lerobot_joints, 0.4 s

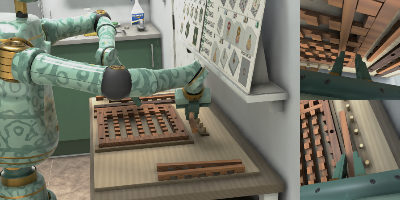R joints 88 31 -87 68 131 -72 -36, 610 -103 78, 6 59 -81, 100 -9 1, 17. L joints 105 37 -115 131 77 -92 -50, 452 145 70, 50 4 -86, 0 100 4, 26. Torso joints 304. Base. Camera 300 -1679 606, 10 95 -28, 99 -12 -5
{"right_j1.pos": 87.5, "right_j2.pos": 30.6, "right_j3.pos": -86.7, "right_j4.pos": 68.0, "right_j5.pos": 131.1, "right_j6.pos": -71.8, "right_j7.pos": -36.4, "right_grip.pos": 15, "left_j1.pos": 105.2, "left_j2.pos": 37.1, "left_j3.pos": -115.3, "left_j4.pos": 130.7, "left_j5.pos": 76.6, "left_j6.pos": -92.4, "left_j7.pos": -50.3, "left_grip.pos": 24, "t1.pos": 303.8, "forward.pos": 0.0, "left.pos": 0.0, "turn_left.pos": 0.0}

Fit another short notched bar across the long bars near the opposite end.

{"right_j1.pos": 95.8, "right_j2.pos": 42.2, "right_j3.pos": -98.4, "right_j4.pos": 101.0, "right_j5.pos": 100.3, "right_j6.pos": -52.1, "right_j7.pos": 12.3, "right_grip.pos": 0, "left_j1.pos": 106.5, "left_j2.pos": 55.6, "left_j3.pos": -119.0, "left_j4.pos": 139.3, "left_j5.pos": 68.9, "left_j6.pos": -86.0, "left_j7.pos": -60.6, "left_grip.pos": 24, "t1.pos": 302.4, "forward.pos": -0.1, "left.pos": 0.0, "turn_left.pos": 0.0}
